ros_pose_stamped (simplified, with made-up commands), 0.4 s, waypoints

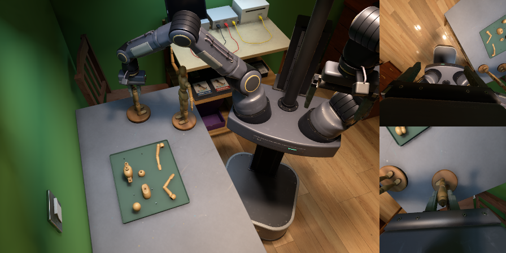R 157 -661 160, 1 -1 -100, 31 -95 1, 24. L 371 71 547, 0 0 -100, 0 -100 0, 110. Base. Camera 971 -83 1088, -60 -23 -77, -35 94 -1
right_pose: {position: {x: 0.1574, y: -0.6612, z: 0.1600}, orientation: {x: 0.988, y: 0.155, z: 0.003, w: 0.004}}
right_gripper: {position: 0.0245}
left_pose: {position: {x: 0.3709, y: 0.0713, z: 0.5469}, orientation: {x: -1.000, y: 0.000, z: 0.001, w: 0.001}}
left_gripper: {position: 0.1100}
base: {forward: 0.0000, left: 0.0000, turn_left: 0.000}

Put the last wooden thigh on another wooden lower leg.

right_pose: {position: {x: 0.1573, y: -0.6606, z: 0.1541}, orientation: {x: 0.988, y: 0.153, z: 0.003, w: 0.002}}
right_gripper: {position: 0.0000}
left_pose: {position: {x: 0.3711, y: 0.0710, z: 0.5469}, orientation: {x: -1.000, y: 0.000, z: 0.000, w: 0.000}}
base: {forward: 0.0001, left: 0.0001, turn_left: 0.000}
